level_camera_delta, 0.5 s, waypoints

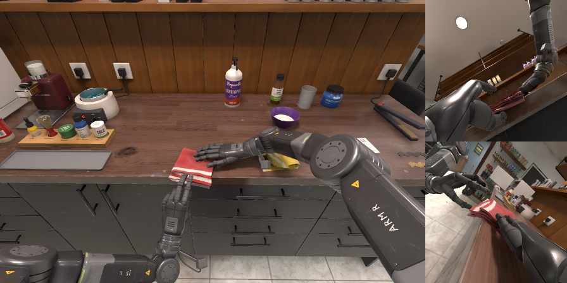R 28 568 515, -35 94 3, -93 -35 10, 30, tips 56 104 74, 27 143 97, 4 153 102, -18 145 97, -40 123 85. L -78 542 401, 20 11 97, -2 99 -11, 61, tips 21 -30 125, 24 -106 124, 7 -106 125, -10 -41 66, -21 -39 60. Base. Head 0 39. Camera 1444, 0 64 77, 100 0 0

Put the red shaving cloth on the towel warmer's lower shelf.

R501501500500500499498i500499501m499498502r500500500l500500501 L508489529500500500500t499500500i500500500m500500500r500500500l500500500 B500500500 E501499
